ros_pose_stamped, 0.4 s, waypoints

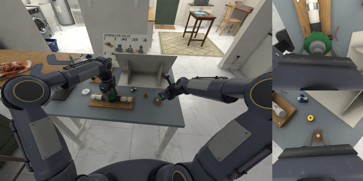R 506 -208 70, 47 31 -82, 55 -83 0, 33. L 543 112 84, 0 0 -100, 91 -41 0, 83. Base. Head -6 46. Camera 54 -9 605, 69 -7 -72, -10 -100 0
right_pose: {position: {x: 0.5058, y: -0.2079, z: 0.0698}, orientation: {x: -0.914, y: -0.274, z: -0.285, w: 0.085}}
right_gripper: {position: 0.0329}
left_pose: {position: {x: 0.5429, y: 0.1121, z: 0.0841}, orientation: {x: 0.840, y: 0.542, z: 0.001, w: 0.002}}
left_gripper: {position: 0.0830}
base: {forward: 0.0000, left: 0.0000, turn_left: 0.000}
head: {pan: -0.099, tilt: 0.799}

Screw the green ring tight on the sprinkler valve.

right_pose: {position: {x: 0.5053, y: -0.2083, z: 0.0701}, orientation: {x: -0.914, y: -0.274, z: -0.285, w: 0.085}}
left_pose: {position: {x: 0.5437, y: 0.1140, z: 0.0845}, orientation: {x: 0.967, y: 0.256, z: 0.000, w: 0.002}}
left_gripper: {position: 0.0700}
